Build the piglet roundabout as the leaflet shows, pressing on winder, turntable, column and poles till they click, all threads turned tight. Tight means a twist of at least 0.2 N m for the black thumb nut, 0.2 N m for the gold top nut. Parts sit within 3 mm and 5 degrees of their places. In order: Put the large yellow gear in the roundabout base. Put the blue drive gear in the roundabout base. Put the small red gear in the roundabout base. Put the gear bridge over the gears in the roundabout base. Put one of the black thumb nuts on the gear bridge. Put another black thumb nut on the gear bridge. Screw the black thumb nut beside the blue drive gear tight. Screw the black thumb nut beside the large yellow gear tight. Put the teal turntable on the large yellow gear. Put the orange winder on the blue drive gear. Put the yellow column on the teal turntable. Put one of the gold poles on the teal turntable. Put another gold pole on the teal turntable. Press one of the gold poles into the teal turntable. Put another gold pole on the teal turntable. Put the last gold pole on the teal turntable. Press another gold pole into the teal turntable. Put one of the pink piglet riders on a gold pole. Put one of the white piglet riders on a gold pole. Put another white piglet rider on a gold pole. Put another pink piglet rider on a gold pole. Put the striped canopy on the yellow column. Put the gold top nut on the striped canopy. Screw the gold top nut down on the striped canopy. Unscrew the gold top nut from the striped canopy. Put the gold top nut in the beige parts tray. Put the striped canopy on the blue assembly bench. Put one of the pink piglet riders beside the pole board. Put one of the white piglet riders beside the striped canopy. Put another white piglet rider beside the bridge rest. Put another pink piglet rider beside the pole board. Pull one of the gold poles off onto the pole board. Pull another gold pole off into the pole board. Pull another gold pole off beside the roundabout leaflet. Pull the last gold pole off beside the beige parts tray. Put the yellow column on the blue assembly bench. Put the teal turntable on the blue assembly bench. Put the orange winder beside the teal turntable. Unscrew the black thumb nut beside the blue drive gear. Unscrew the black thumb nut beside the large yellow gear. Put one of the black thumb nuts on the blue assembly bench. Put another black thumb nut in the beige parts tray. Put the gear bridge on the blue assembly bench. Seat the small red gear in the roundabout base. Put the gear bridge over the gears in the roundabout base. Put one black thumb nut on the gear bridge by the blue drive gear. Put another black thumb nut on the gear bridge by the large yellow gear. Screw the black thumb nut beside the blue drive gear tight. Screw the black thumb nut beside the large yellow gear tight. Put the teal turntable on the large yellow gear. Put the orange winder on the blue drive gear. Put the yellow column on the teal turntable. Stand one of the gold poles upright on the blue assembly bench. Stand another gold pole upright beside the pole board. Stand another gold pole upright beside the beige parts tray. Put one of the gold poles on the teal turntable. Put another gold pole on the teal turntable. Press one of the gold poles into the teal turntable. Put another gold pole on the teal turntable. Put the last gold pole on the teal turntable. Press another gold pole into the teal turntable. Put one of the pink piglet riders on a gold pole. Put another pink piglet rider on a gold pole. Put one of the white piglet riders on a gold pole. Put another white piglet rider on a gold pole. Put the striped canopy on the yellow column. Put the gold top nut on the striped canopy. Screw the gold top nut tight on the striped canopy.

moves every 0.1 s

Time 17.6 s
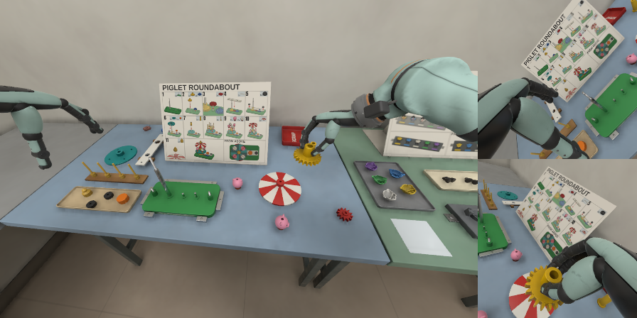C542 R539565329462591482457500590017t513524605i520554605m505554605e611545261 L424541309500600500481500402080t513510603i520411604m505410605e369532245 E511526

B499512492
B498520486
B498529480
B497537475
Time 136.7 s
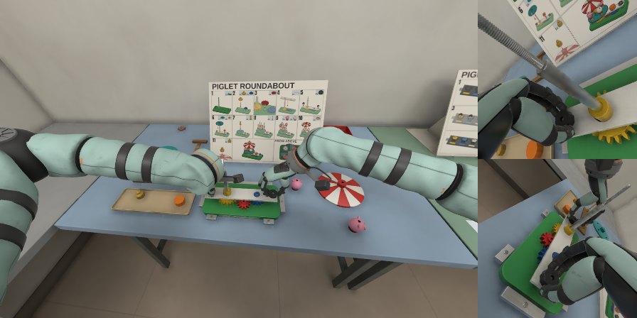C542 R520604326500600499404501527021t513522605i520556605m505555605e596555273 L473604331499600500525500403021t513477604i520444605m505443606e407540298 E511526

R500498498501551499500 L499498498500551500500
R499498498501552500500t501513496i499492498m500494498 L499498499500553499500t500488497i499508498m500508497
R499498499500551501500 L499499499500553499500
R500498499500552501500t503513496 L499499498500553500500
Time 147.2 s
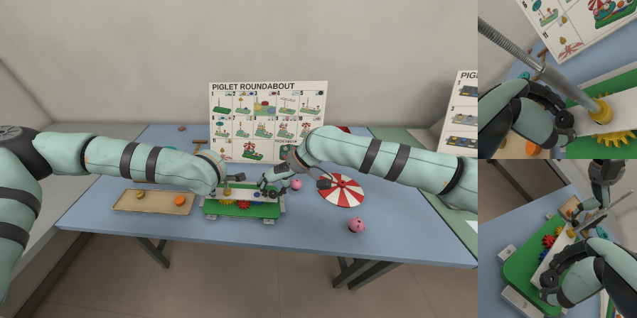C542 R520604326500600500401500514029t512518604i520560606m505560605e594553274 L473604331500600500538500407029t513482604i520440605m505440605e410539299 E511526

Ri500494500m500495500 Lt500496500i500505500m500505500
R501498499500504500500t500501500i499498500m500499500 L500498498500504500500t500496500i500503500m500504500
R501499499500523499500t501505499i499497499m500499499 L501499498500523500500t500499500i499501500m500502500e482506492
R500499499500544499500t501509498i499495498m500497498 L500499499500543500500t500495499i499504499m500503498
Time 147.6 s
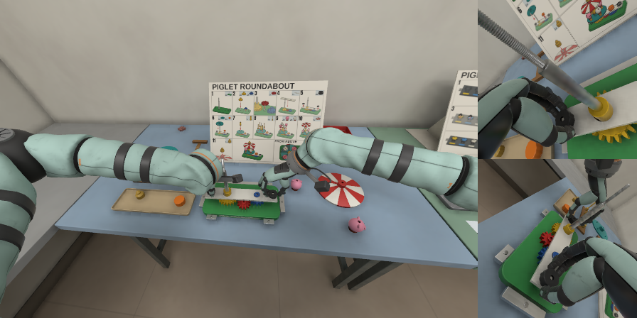C542 R520604326501600500404501529023t512521604i520556606m505556605e596550273 L473604331500600499524499403022t513478604i520444606m505443606e406539297 E511526

R500498498500550500500t501511497i499494498m500495498 L499498498500550500500t500491497i499506498m500506497
R500498498500549501500t502512497i499494498m500495498 L499498498500550499500t500488497i499507498m500507497
R500498498500550500500 L500499499500551499500
R500498498501551500500t503512497i499493498m500493498 L500498498500552499500i499509498m500508498
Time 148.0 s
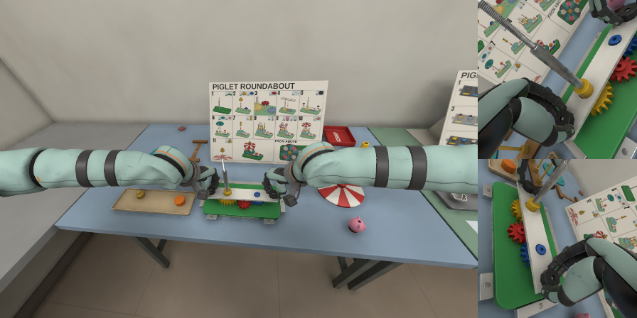C542 R520604326500600498450502587020t512523604i520555605m505556605e595538273 L473604331499600498450498413020t513477604i520444605m505444605e392542288 E511526

R499498499502552500500 L499498498500552499500t500489497i499508498
R499497499501551499500 L499498499500550499500
R500497499501538499500 L500498500500538499500
R500497499501518499500 L501498499500518498500
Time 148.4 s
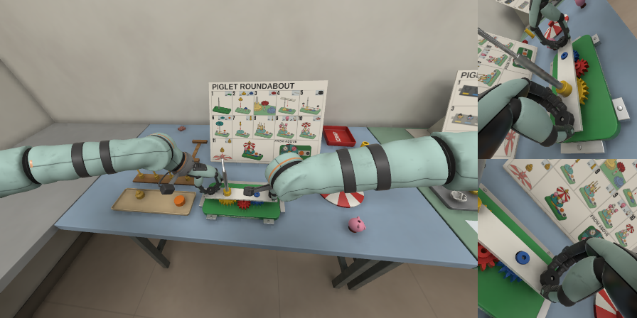C542 R520604326499600500518500598020t512522604i520555605m506555605e582534278 L473604331499600499406499466020t513477604i520444605m506444606e390543286 E511526

R500497499
hold
hold
Rt503510498i499495499m499495498
Rt503509498 L500497499
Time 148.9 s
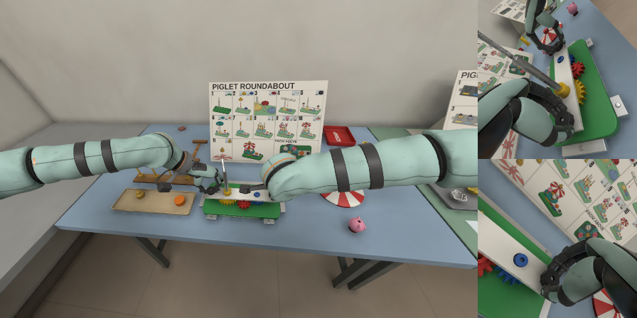C542 R520604326500600500522500597020t512522604i520555605m505555605e581533279 L473604331500600499405500470020t513477604i520445605m506444606e390544287 E511526

Rt503511498
Rt503512497i499494498 L500497498
Rt503511497
Rt503512497
Rt503513497m500494498
Rt503510498i499495499m500496499 Lt500491498i499505499m499506498
R500498498500497500500t501503500i500498500m500499500 L500497498500498500500t500497499i500502499m500502499
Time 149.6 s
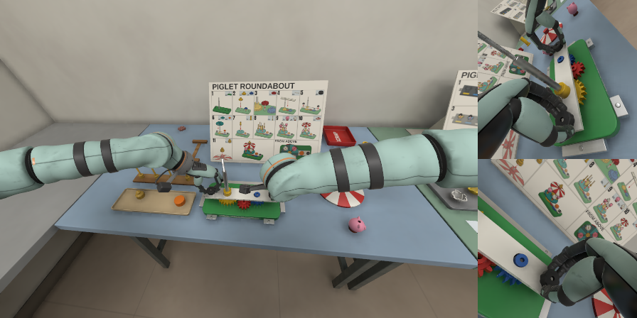C542 R520604326500600500522500598020t512522604i520555605m505555605e581533279 L473604331500600499405500470020t513477604i520445605m505444606e390544286 E511526

R500498498500492500500t500499500i500501500m500501500 L500497498500492500500t500501500i500499500m500499500
R500498499500476500500t500499500i500501500m500501500e519507494 L500498499500476501500i500499500
R500498499500460500500t500498500i500502500m500502500 L500498498500460501500t500502500i500498500m500499500
R501499498500452501500t500498500i500503500m500503500 L501498498500452501500t500503500i500498500m500498500
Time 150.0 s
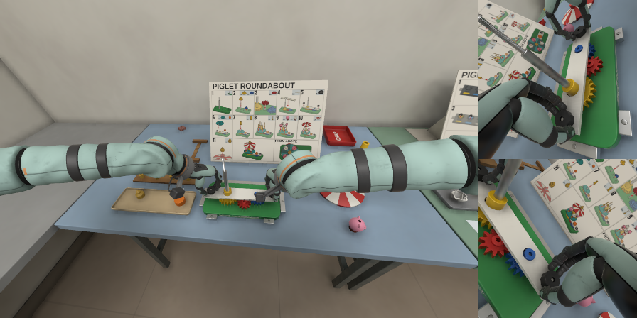C542 R519603326501600499478501598025t512520605i520556606m505557605e589535276 L473603330499600498427498432025t513479604i520442605m506440606e390541286 E511526

R502499498499449501500t500497500i500503500m500503500 L501498499501449500500t500503500i500497500m500498499
R502499499500449501500 L500498500502449500500e521499517
R501499501501451501500t500499500i500502500e511522496 L500498500501451500500i499498499
R501498501500451501500t501500500i500502500m500501500e503536501 L501498499501450501500t500501500i500499500m500499500
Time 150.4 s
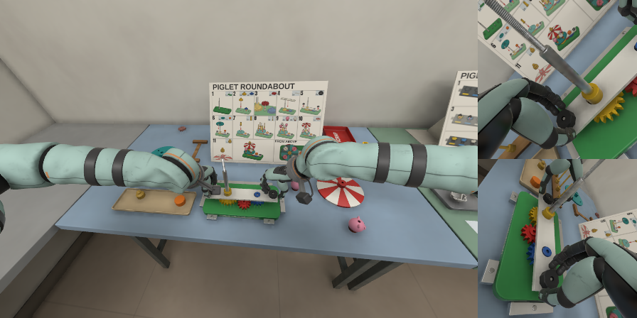C542 R520604326502600500417502555030t512518605i520559605m505560605e597541272 L473604331502600498494498400029t513481604i520440605m506439605e397540292 E511526

R501499499499449501500 L501499499500449501500
R500498498500461502500m501501500 L501497499501462501500
R499499498500483502500 L500498499501483502500
hold
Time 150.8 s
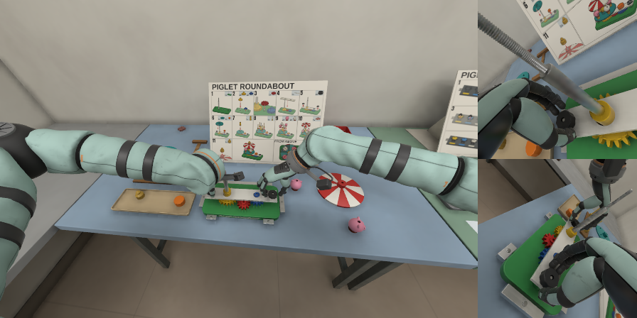C542 R520604326500600500401500514030t512518605i520561605m505561605e594553274 L473603331501600500538500407030t513481604i520439605m506439605e410537299 E511526

hold
R500498498500500500500 Lt500501501
R500499499
hold
